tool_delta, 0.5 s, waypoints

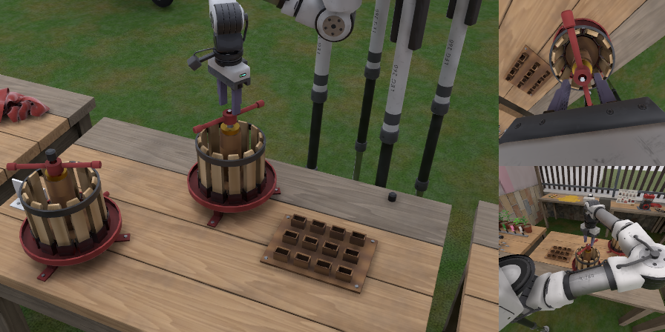R -53 717 1153, -1 100 0, -60 0 80, 45. Base. Camera 1016, 0 62 78, 100 1 0

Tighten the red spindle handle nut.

R487512499500500500460 B500500500
